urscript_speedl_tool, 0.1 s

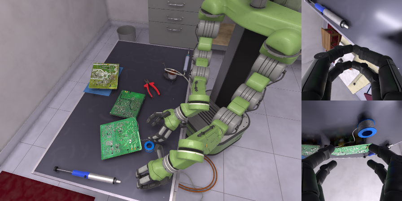R -4 729 430, -74 67 -9, 8 -5 -100, 66, tips 19 -41 147, 18 41 147, -18 41 147, -18 -41 147. L -46 721 202, -64 75 -15, 74 66 12, 0, tips 18 6 143, 18 -3 143, -18 -5 142, -18 5 142. Camera 818, -1 77 64, 100 2 0

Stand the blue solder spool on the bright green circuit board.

speedl(in_tool([0.068, 0.106, 0.008, -0.09, -0.07, -0.27]), a=5) # right
rq_move(122) # right
set_thumb([0.000, 0.000, 0.000]) # right
set_index([0.000, 0.000, 0.000]) # right
set_middle([0.000, 0.000, 0.000]) # right
set_ring([0.000, 0.000, 0.000]) # right
speedl(in_tool([-0.111, 0.036, -0.004, -0.04, -0.03, 0.01]), a=5) # left
rq_move(255) # left
set_thumb([0.000, 0.072, 0.036]) # left
set_index([0.000, -0.091, 0.056]) # left
set_middle([0.000, -0.091, 0.051]) # left
set_ring([0.000, 0.096, 0.052]) # left
